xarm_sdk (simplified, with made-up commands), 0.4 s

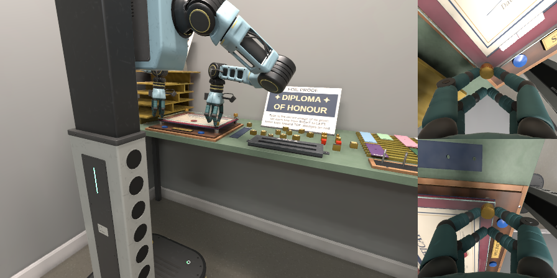R 348 -125 869, -1 9 -100, -100 -8 1, 18, tips 18 -17 130, 19 18 131, -19 7 125, -19 -7 125. L 335 191 869, -8 6 -100, -65 -76 0, 18, tips 20 16 131, 19 -18 131, -19 -7 127, -19 7 127. Base. Camera -515 -559 1074, 85 45 -29, 47 -88 2
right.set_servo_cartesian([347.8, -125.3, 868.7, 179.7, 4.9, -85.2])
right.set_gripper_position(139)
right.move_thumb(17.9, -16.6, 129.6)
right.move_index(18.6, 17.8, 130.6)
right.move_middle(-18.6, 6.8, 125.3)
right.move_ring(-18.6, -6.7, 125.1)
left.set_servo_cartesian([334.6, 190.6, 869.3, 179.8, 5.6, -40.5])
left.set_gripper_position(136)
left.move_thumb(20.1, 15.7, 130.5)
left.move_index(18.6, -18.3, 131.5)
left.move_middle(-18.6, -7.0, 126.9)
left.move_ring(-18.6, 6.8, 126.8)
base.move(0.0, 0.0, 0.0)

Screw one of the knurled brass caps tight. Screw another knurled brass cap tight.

right.set_servo_cartesian([347.9, -124.7, 868.0, 179.6, 4.8, -85.1])
right.set_gripper_position(264)
right.move_thumb(18.4, -26.2, 130.5)
right.move_index(18.6, 24.5, 130.7)
right.move_middle(-18.6, 23.8, 129.9)
right.move_ring(-18.6, -23.7, 129.7)
left.set_servo_cartesian([334.6, 191.7, 868.7, 179.9, 5.7, -40.8])
left.set_gripper_position(285)
left.move_thumb(18.6, 28.0, 131.4)
left.move_index(18.6, -26.8, 131.0)
left.move_middle(-18.6, -24.6, 130.7)
left.move_ring(-18.6, 24.5, 130.6)
